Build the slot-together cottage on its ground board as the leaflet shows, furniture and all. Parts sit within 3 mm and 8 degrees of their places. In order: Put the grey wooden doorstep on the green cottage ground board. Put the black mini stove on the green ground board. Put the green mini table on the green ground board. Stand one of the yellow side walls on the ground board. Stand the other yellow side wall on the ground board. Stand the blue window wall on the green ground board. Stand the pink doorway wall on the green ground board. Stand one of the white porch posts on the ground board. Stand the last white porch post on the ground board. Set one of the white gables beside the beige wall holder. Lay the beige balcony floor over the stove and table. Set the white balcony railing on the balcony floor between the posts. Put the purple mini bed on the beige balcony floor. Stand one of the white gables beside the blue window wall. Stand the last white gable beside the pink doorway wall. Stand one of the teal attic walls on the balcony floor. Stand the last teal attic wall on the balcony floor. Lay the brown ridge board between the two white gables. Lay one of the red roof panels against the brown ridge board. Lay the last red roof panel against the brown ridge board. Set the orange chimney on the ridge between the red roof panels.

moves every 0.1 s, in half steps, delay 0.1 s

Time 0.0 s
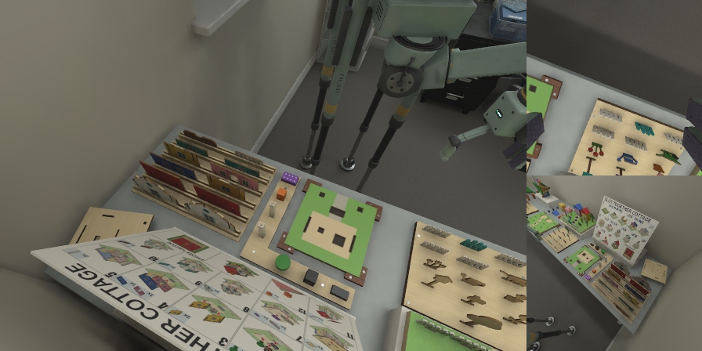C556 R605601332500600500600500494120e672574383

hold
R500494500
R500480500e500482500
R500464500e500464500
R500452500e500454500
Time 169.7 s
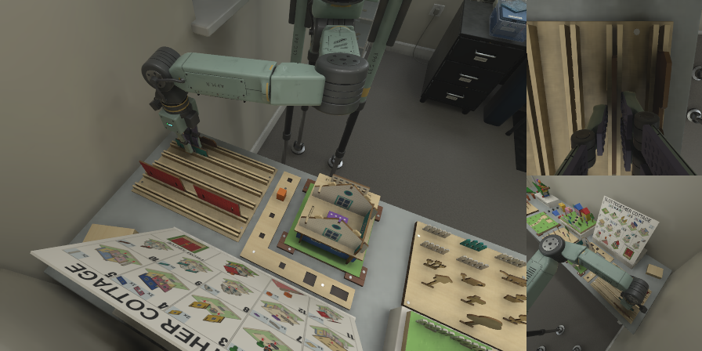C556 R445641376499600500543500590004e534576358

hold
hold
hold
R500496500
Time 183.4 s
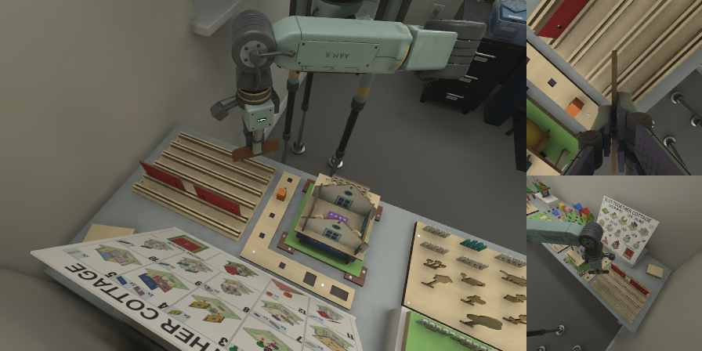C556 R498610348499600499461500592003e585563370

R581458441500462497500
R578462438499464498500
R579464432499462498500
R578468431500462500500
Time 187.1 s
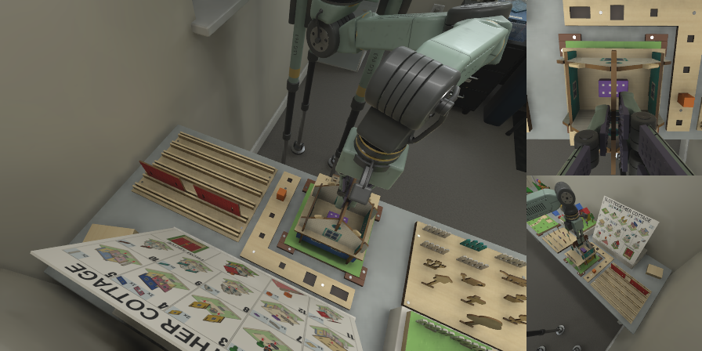C556 R538604312500600500410500543016e597562378

hold
hold
R500490500
R500472500
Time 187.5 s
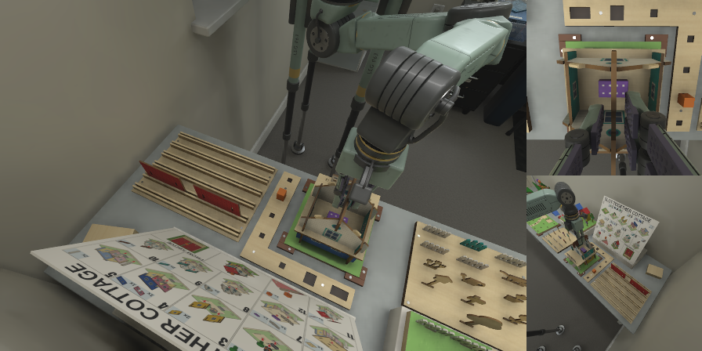C556 R538603312500600500410500543020e597562378

R497456500502504499500
R494448502502512496500
R477458513502522490500
R454476525503530487500
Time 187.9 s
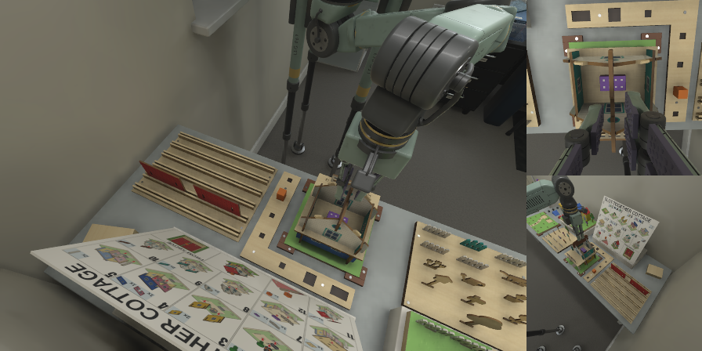C556 R536594313503600501414502551020e593557377

R433506532503534485500
R424540534504536483500
R419562533504536483500
R417568532504536483500
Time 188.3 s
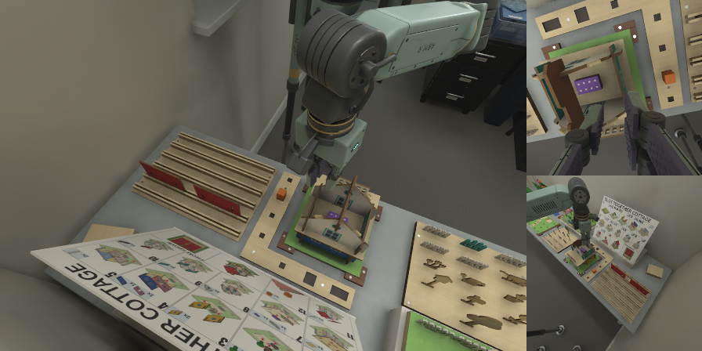C556 R521600320515599501430510571020e583557372

R412562534504536483500
R407550535506534485500
R402538535507534484500
R402528535507534484500
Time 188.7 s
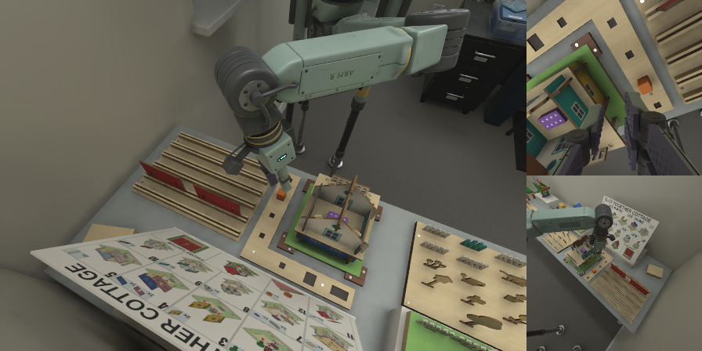C556 R502611327527596500451514586020e567560365

R402524535504536483500
R402522532504536483500
R408518527506534485500
R409518525506534485500
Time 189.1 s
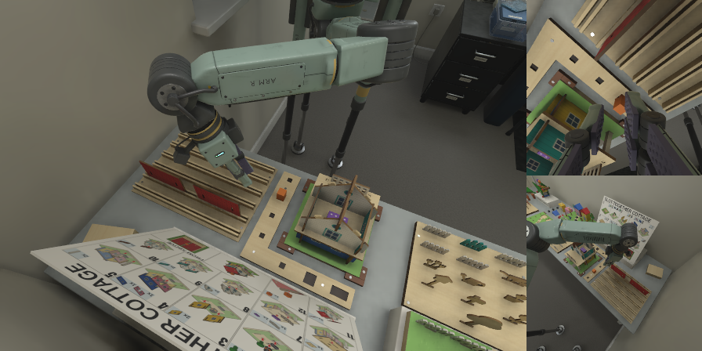C556 R481616334538592496477514596020e545562361

R417518522504534483500
R417520522506536482500e398508514
R422522518507536484500e401504522
R423522514506536485500
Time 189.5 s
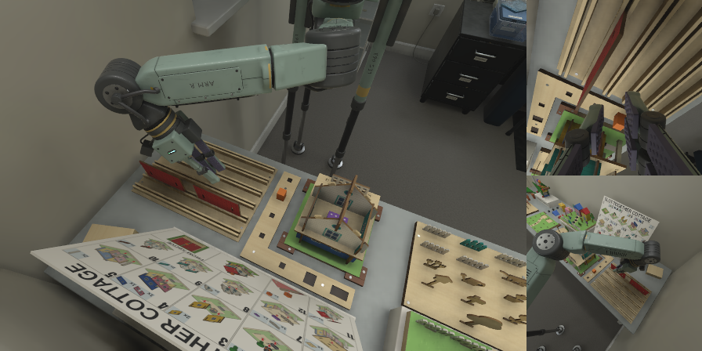C556 R464620338548587489504510599020e523565364

R431524510506534485500e414514527
R438524510504534483500e419506533
R451526507504536483500e436508529
R463528502504536486500
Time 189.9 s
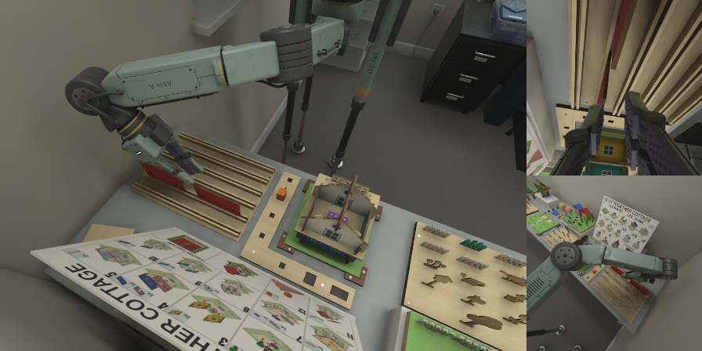C556 R451625340555581480529504596020e506567370

R482532497504528489500
R499530493502518493500
R511522494
hold
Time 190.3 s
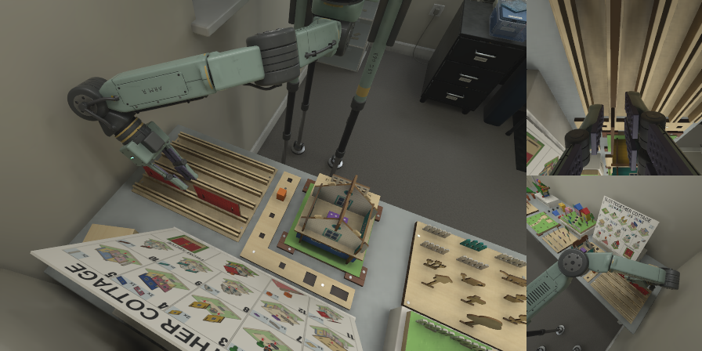C556 R450631339556579474543500590020e504570370

R502502499500500500500
hold
hold
R506506495501500502500
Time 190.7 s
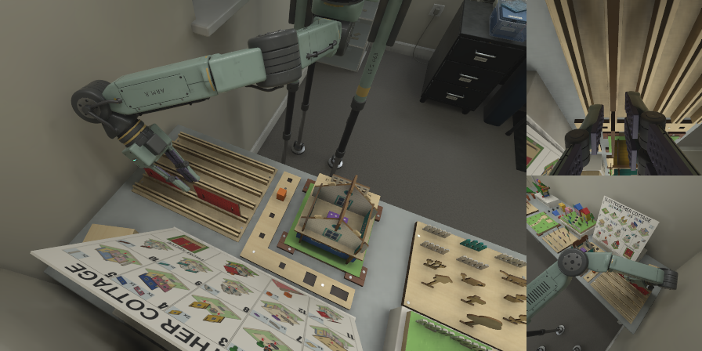C556 R450631339556578474543500590020e504570370

R512514493
R518522490
R518526490
R516522492
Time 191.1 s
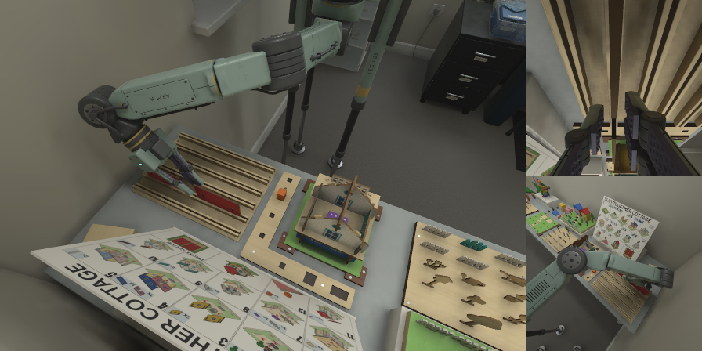C556 R453635337556579474543500590020e507571368

R512516495
hold
R502502499
hold
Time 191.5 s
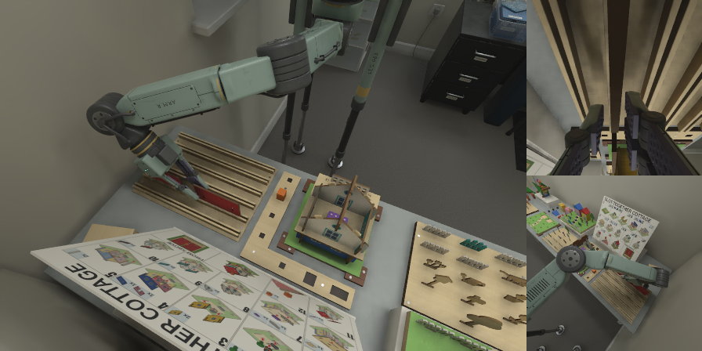C556 R455637336555579474543500590020e508572367

hold
R500500500502500499480
hold
hold
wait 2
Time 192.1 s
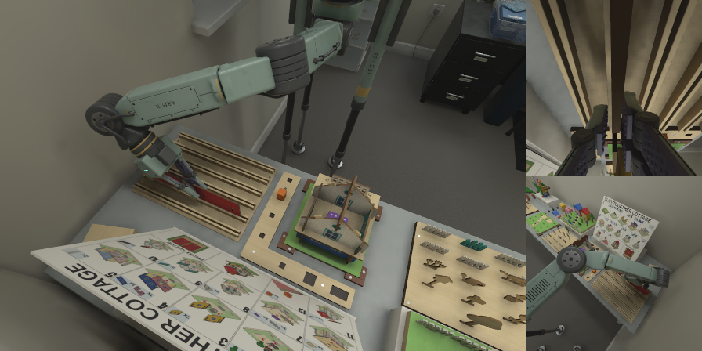C556 R455637336556579474543499590004e508572368

hold
hold
hold
R500498500
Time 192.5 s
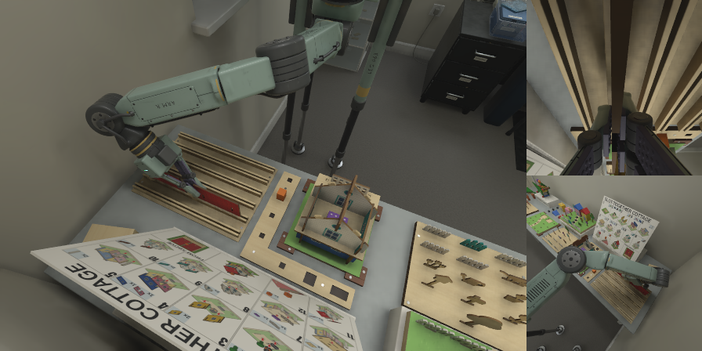C556 R455637336556579475543499590003e508572368

R500482500
R502464499500502500500
R509458495501512494500
R521462488504524489500
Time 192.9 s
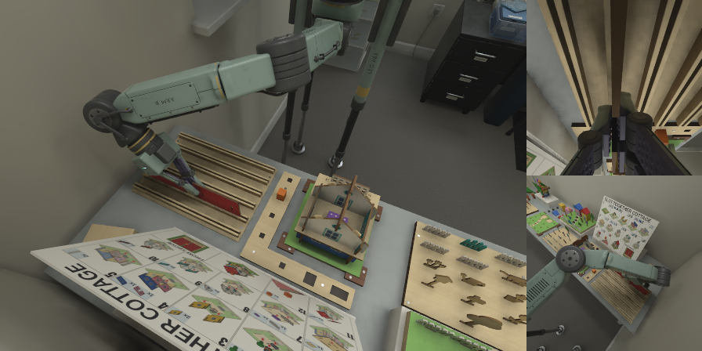C556 R455632336556579474544499590003e509569368

R541474474507532486500
R562480462509536485500
R578486453507536486500
R585488453507536489500
